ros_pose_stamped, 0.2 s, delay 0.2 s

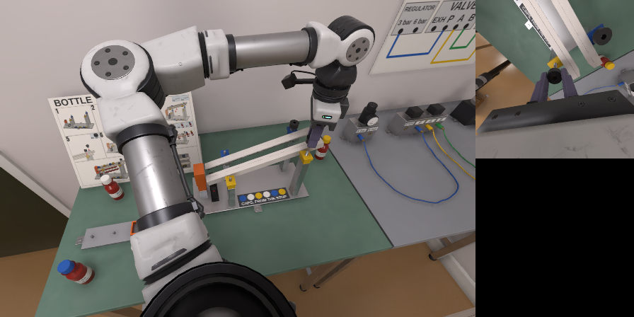R 587 -281 259, -1 0 -100, 91 -42 -1, 25. Base. Camera 246 -17 625, 64 -14 -75, -21 -98 0
pose: {position: {x: 0.5868, y: -0.2805, z: 0.2592}, orientation: {x: -0.842, y: -0.540, z: 0.003, w: 0.003}}
gripper: {position: 0.0252}
base: {forward: 0.0000, left: 0.0000, turn_left: 0.000}

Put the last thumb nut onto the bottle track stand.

pose: {position: {x: 0.5874, y: -0.2808, z: 0.2530}, orientation: {x: -0.840, y: -0.543, z: 0.003, w: -0.003}}
gripper: {position: 0.0146}
base: {forward: 0.0000, left: 0.0001, turn_left: 0.000}
